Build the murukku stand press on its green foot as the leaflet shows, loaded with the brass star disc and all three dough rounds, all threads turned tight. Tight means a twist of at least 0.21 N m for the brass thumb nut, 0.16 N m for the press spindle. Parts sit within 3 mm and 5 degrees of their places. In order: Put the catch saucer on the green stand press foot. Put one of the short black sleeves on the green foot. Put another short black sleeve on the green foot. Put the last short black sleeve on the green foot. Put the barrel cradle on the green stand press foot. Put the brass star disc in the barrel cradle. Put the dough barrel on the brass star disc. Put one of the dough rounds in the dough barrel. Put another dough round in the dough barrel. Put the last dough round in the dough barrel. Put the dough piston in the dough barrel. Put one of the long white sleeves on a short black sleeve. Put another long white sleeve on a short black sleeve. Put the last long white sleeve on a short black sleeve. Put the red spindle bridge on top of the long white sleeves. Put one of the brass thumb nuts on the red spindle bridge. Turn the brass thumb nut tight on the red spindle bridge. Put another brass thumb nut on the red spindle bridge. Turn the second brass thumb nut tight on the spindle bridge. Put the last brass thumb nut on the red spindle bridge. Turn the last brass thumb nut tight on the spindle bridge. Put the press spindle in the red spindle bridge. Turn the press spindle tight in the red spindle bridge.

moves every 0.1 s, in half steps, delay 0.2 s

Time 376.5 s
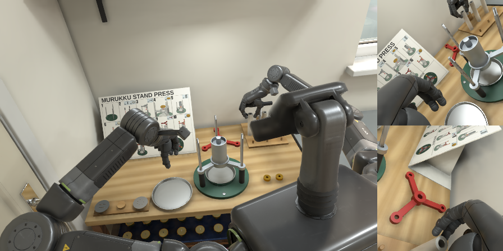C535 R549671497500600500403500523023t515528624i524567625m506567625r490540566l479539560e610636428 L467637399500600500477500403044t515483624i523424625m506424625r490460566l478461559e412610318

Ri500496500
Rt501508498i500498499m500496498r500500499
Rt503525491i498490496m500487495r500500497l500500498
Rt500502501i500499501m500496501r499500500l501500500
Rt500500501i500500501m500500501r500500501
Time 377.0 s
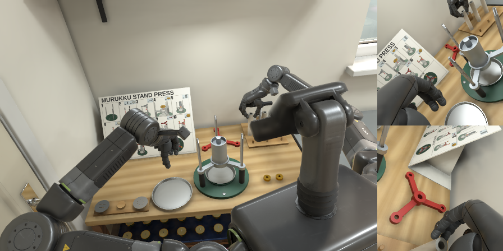C535 R549671497500600500403500523013t516534622i523561624m506564624r490540565l479539559e610636428 L467637399500600500477500403044t515483624i523424625m506424625r490460566l478461559e412610318

Rt501517494i499491497m500492497r500500499l500500499
Rt504534483i497484492m499485492r500500497l500500497
hold
Rt503532484i498483493m499483492r500500497l501501497
Rt503532484i498481493m500482492r500500497
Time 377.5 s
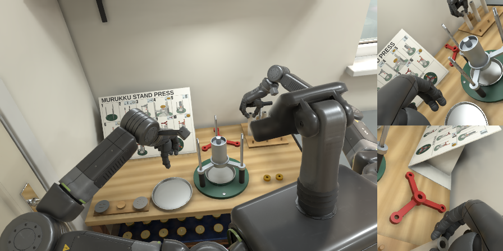C535 R549671497500600500403500523011t516536623i522560624m505563624r490540563l479539557e610636428 L467637399500600500477500403044t515483624i523424625m506424625r490460566l478461559e412610318

Ri497482493l501501498
Rt502528487i497489496m501482492r500501497l500500498
R503488499t501522491i498492497m501486495l500500498
R503470499t500519492i499493497m502488495r500501497l500500498
R501446496t500515494i499494497m502489495l500501498
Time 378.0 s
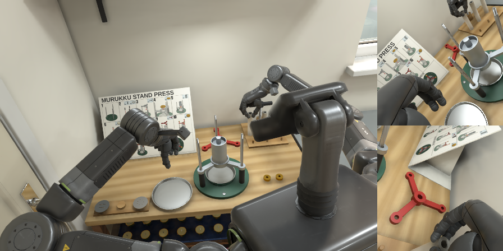C535 R549669497500600500403500523008t516537623i523557624m504564625r490541558l479540553e610636428 L467637399500600500477500403044t515483624i523424625m506424625r490460566l478461559e412610318

R499428496t499512496i499495499m501490496r500501498
R489420488t499511496i499496499m500490496l500501499
R474422477t500511496m500489495r499501499e492460500
R459424464t500510497i499498499m500491497r499502499
R451422455m500489496
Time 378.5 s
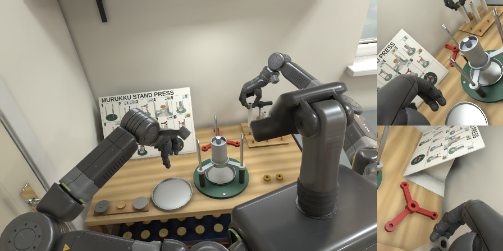C535 R546654495500600500403500523009t515536623i524556624m506565625r490542556l478542551e608628429 L467637399500600500477500403044t515483624i523424625m506424625r490460566l478461559e412610318

R446420452t501513495i498497498m500488495r500501500
R447422450i499496499
R447422448t501514495m500488495
R449422448t501517494i499494498m500486494
R449420448i498494498
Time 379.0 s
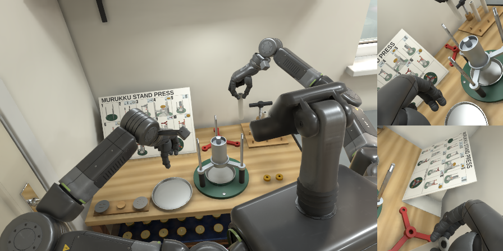C535 R532632482500600500403500523009t515536623i524556624m506564625r490543556l478542551e604619429 L467637399500600500477500403044t515483624i523424625m506424625r490460566l478461559e412610318

R450422447t501516494
R448424444t501515495i499495499m500487495e468454490
R449426442t501514495i499496498m500489495
R448434438t501513496i499496499m500489496
R445448435t501511496i499498499m500490496
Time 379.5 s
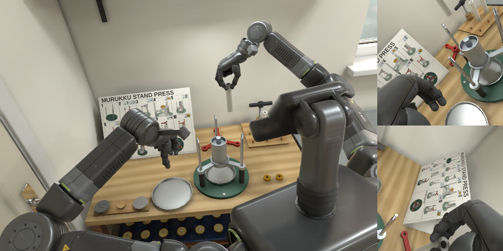C535 R519615470500600500403500523009t515536623i524556624m505564625r490543556l478542551e595608427 L467637399500600500477500403044t515483624i523424625m506424625r490460566l478461559e412610318

R448466440t500511497
R457484451t500510497i499498499m501491496
R472496468t500509497m501490496
Rm500491496
R501498496i499499500
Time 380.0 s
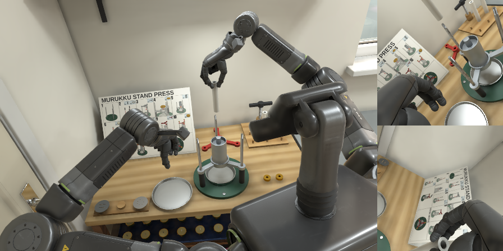C535 R507607456500600500403500523010t515535624i524556624m506564625r490543556l478542551e588603426 L467637399500600500477500403044t515483624i523424625m506424625r490460566l478461559e412610318

Rt500509497
hold
Rt500510497i499498499m500490496
hold
hold
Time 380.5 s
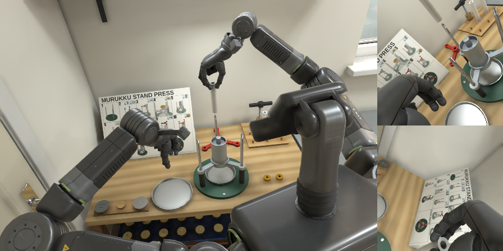C535 R507607456500600500403500523010t515535624i523557625m505564625r490543556l478542551e588603426 L467637399500600500477500403044t515483624i523424625m506424625r490460566l478461559e412610318

R504498499
hold
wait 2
R504510495504502501500
R503524490506502502500
R504530493e525520506
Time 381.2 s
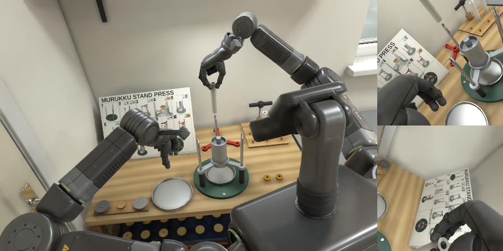C535 R507608456500600500403500523010t515535624i523557624m505564625r490543556l478542551e589604426 L467637399500600500477500403044t515483624i523424625m506424625r490460566l478461559e412610318

R505532497 Le501492496
R504540499
R503552499
R503576499
R503592499
